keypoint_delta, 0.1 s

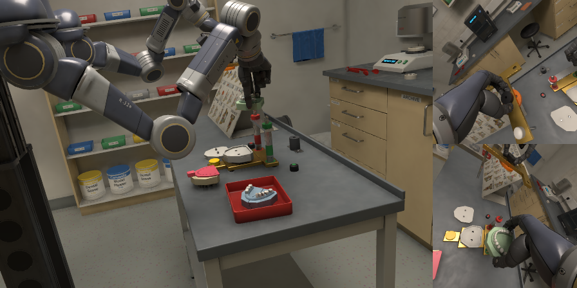R 70 193 932, 0 100 0, 26 0 96, 73, tips 15 3 125, 23 91 125, 7 91 125, -10 43 56, -22 42 51. L 16 100 1176, 0 100 0, -98 0 -19, 23, tips 15 -26 125, 25 -64 126, 6 -64 125, -10 -43 56, -22 -42 51. Base. Camera 393, -4 31 95, 99 13 0

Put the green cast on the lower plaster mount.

R488505511517501511485501487t501522499i499488500m500490499r500500500l501500501 L500499500514500502485500497t502481495i498510497m500508497r500500500l501501501 B500500500
